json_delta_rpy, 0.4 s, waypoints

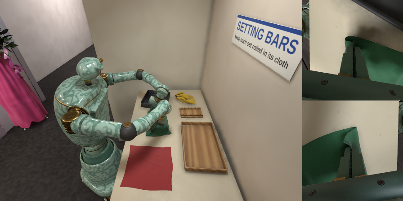R 498 -84 40, -46 1 -89, -89 2 46, 2. L 490 113 36, -47 0 -88, 88 -1 -47, 2. Base. Camera 577 -816 786, -7 82 -57, 100 5 -5

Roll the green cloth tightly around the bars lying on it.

{"right": {"position": {"x": 7.9, "y": 0.0, "z": -3.7}, "rotation": {"roll": 0.2, "pitch": 2.5, "yaw": 0.0}, "grip": 0.03}, "left": {"position": {"x": 7.5, "y": -0.3, "z": -2.1}, "rotation": {"roll": 0.0, "pitch": 2.5, "yaw": 0.0}, "grip": 0.03}, "base": {"forward": -0.2, "left": 0.1, "turn_left": 0.0}}
